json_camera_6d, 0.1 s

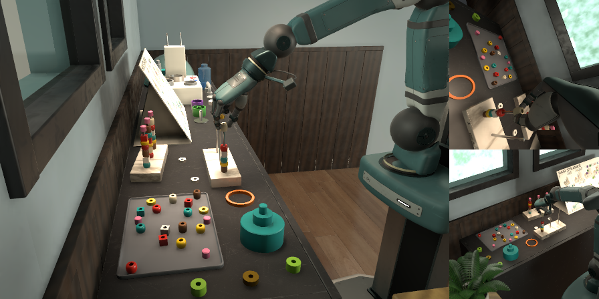R -1 -64 899, -17 75 64, -88 18 -44, 5, tips 15 33 124, 15 62 126, 7 44 66. Base. Camera 454, 0 -92 -39
{"arm": {"position": [-0.001, -0.064, 0.899], "rotation": [0.449, 0.640, -0.623, -0.877, 0.182, -0.444], "gripper": 0.005, "thumb": [0.015, 0.033, 0.124], "index": [0.015, 0.062, 0.126], "middle": [0.007, 0.044, 0.066]}, "base": [0.000, 0.000, 0.000]}

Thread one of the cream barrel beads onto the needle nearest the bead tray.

{"arm": {"position": [-0.001, -0.053, 0.904], "rotation": [0.449, 0.640, -0.623, -0.877, 0.182, -0.444], "gripper": 0.000, "thumb": [0.015, 0.038, 0.123], "index": [0.016, 0.057, 0.125], "middle": [0.007, 0.044, 0.066]}, "base": [0.000, 0.000, 0.000]}
